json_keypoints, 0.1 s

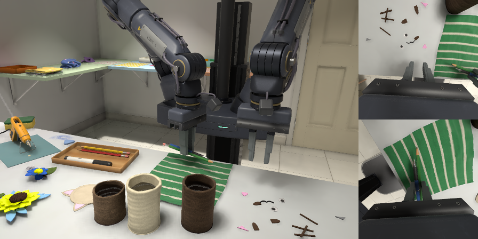R 430 17 796, 0 0 -100, 96 -28 0, 17. L 462 211 826, 0 0 -100, 0 -100 0, 24. Base. Camera 1059 250 1105, -88 -36 -32, -38 92 1
{"right": {"points": [430.6, 17.2, 916.3, 412.8, 22.6, 796.3, 448.1, 12.2, 796.3]}, "left": {"points": [462.6, 210.5, 946.0, 462.4, 188.8, 826.0, 462.4, 232.4, 826.1]}, "base": [0.0, 0.0, 0.000]}

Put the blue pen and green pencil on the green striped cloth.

{"right": {"points": [425.2, 38.0, 907.6, 407.5, 39.3, 787.7, 442.3, 36.8, 787.6]}, "left": {"points": [462.6, 210.3, 946.1, 462.4, 188.7, 826.0, 462.4, 232.4, 826.1]}, "base": [0.0, -0.1, 0.000]}
